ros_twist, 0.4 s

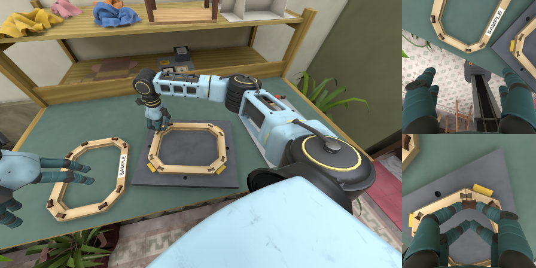R 550 -170 948, 0 0 -100, 44 -90 0, 19, tips 18 -17 130, 19 18 131, -19 7 127, -19 -4 127. L 384 147 1106, 0 0 -100, 0 -100 0, 112, tips 19 66 131, 19 -66 131, -19 -66 131, -19 66 131. Base. Head -39 52. Camera 114 -46 1428, 48 -39 -79, -62 -78 0

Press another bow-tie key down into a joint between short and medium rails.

right_twist: {linear: {x: 0.003, y: 0.008, z: -0.017}, angular: {x: 0.01, y: 0.00, z: 0.02}}
right_gripper: {position: 0.004}
right_thumb: {thumb_x: 0.000, thumb_y: 0.000, thumb_z: 0.000}
right_index: {index_x: 0.000, index_y: 0.000, index_z: 0.000}
right_middle: {middle_x: 0.000, middle_y: 0.000, middle_z: 0.000}
right_ring: {ring_x: 0.000, ring_y: 0.000, ring_z: 0.000}
left_twist: {linear: {x: 0.000, y: -0.001, z: 0.000}, angular: {x: 0.00, y: 0.00, z: 0.00}}
left_gripper: {position: 0.112}
left_thumb: {thumb_x: 0.000, thumb_y: 0.000, thumb_z: 0.000}
left_index: {index_x: 0.000, index_y: 0.000, index_z: 0.000}
left_middle: {middle_x: 0.000, middle_y: 0.000, middle_z: 0.000}
left_ring: {ring_x: 0.000, ring_y: 0.000, ring_z: 0.000}
cmd_vel: {linear: {x: 0.000, y: 0.000}, angular: {z: 0.000}}
head: {pan: 0.00, tilt: 0.00}
